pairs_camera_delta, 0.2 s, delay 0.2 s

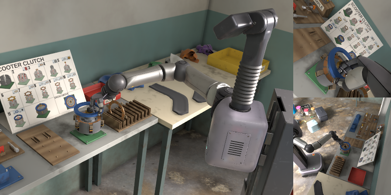R -214 65 1502, -10 88 46, -74 -38 56, 11, tips 12 28 104, 20 51 106, 5 51 105, -8 34 50. Base. Camera 919, 10 -88 -47

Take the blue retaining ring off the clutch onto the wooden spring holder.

position x=-32 y=+1 z=-70 rotation rx=+0.1 ry=+0.0 rz=+0.0 grip=-11 thumb thumb_x=+3 thumb_y=+19 thumb_z=-7 index index_x=-2 index_y=-10 index_z=-4 middle middle_x=-1 middle_y=-10 middle_z=-5 ring ring_x=+0 ring_y=+1 ring_z=-2 | base forward=+0 left=+0 turn_left=+0.0
